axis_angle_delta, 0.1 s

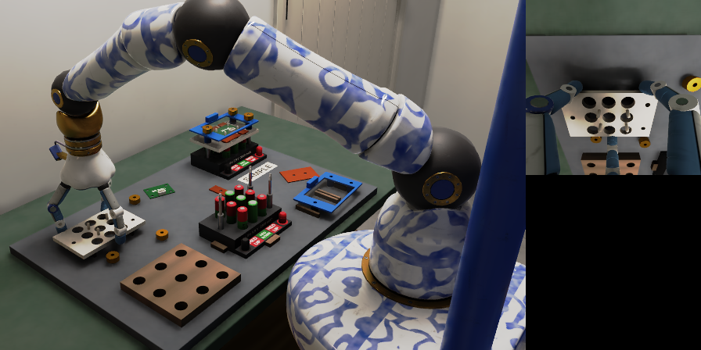R 607 156 44, -1 0 -100, -51 -86 0, 103, tips 0 -58 148, 47 23 147, -60 32 147. Base. Camera -161 666 630, 53 -70 -48, -79 -61 2

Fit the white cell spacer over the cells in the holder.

position: -0.4 -0.4 1.9; gripper: 8.8; thumb: 0.0 0.7 0.0; index: -1.7 -0.4 -0.2; middle: 2.1 -0.9 0.1
base: 0.0 0.0 0.0
